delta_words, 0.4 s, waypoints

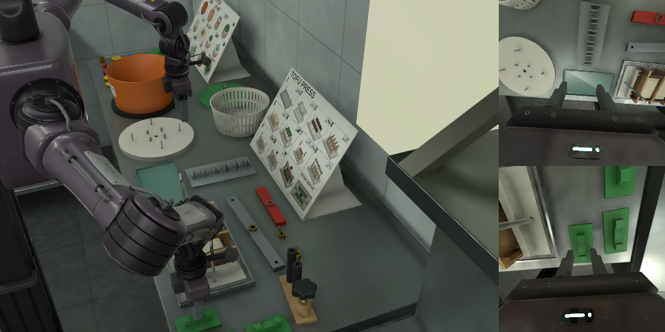R -137 951 792, 0 100 0, 35 0 -94, 32. L -212 778 1370, 0 100 0, 35 0 -94, 56. Base. Camera 1008, -1 58 81, 100 2 0

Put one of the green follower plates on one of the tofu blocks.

R left 1 down 17 L right 0 B500500500
